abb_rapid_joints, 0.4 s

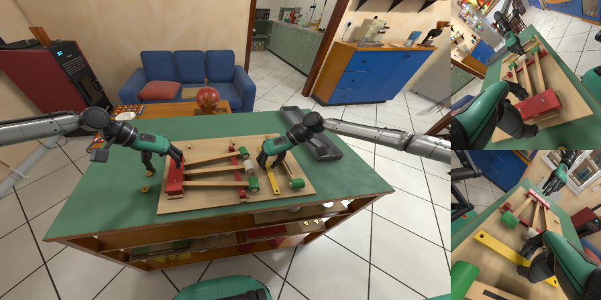R joints 88 63 -98 89 126 -57 -76, 490 -238 28, 0 5 -100, 8 100 5, 17, tips 15 27 125, 24 59 125, 6 60 125, -10 42 57, -22 41 52. L joints 105 56 -109 103 119 -47 -48, 483 132 92, 0 -1 -100, -18 98 -1, 62, tips 15 -8 125, 23 -86 126, 6 -86 125, -10 -40 66, -22 -39 59. Torso joints 231. Base. Head -8 37. Camera 147 -13 485, 70 -11 -71, -14 -99 2
T_ROB_R: MoveAbsJ [87.7,63.2,-97.7,89.4,125.9,-57.0,-76.4], vmax, fine, tool0;
T_ROB_R: g_MoveTo 17.4;
T_ROB_R: Set_thumb [15.3,27.2,124.9];
T_ROB_R: Set_index [23.9,59.5,125.1];
T_ROB_R: Set_middle [6.4,59.8,124.9];
T_ROB_R: Set_ring [-9.8,41.6,57.0];
T_ROB_R: Set_little [-21.6,40.7,51.8];
T_ROB_L: MoveAbsJ [105.4,56.4,-109.3,102.9,119.1,-47.1,-47.6], vmax, fine, tool0;
T_ROB_L: g_MoveTo 62.5;
T_ROB_L: Set_thumb [14.6,-8.2,124.7];
T_ROB_L: Set_index [23.4,-85.5,125.7];
T_ROB_L: Set_middle [5.9,-85.8,125.3];
T_ROB_L: Set_ring [-10.0,-40.4,66.2];
T_ROB_L: Set_little [-21.6,-39.0,59.4];
Set_torso [231.3];
Set_base [0.0,0.0,0.0];
Set_head [-8.1,37.0];

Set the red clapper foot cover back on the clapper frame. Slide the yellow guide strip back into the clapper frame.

T_ROB_R: MoveAbsJ [89.2,64.0,-96.8,90.4,126.0,-58.8,-74.8], vmax, fine, tool0;
T_ROB_R: g_MoveTo 2.3;
T_ROB_R: Set_thumb [15.7,43.1,120.9];
T_ROB_R: Set_index [22.9,53.0,123.1];
T_ROB_R: Set_middle [5.4,53.5,122.2];
T_ROB_R: Set_ring [-10.7,43.0,55.2];
T_ROB_R: Set_little [-21.1,40.4,52.0];
T_ROB_L: MoveAbsJ [110.4,74.2,-119.4,118.1,91.8,-34.7,-10.4], vmax, fine, tool0;
T_ROB_L: g_MoveTo 62.3;
T_ROB_L: Set_thumb [14.5,-8.5,124.7];
T_ROB_L: Set_index [23.4,-86.0,125.7];
T_ROB_L: Set_middle [6.0,-85.5,125.2];
T_ROB_L: Set_ring [-10.0,-40.4,66.3];
T_ROB_L: Set_little [-21.4,-39.3,59.6];
Set_torso [232.3];
Set_base [0.1,0.0,0.0];
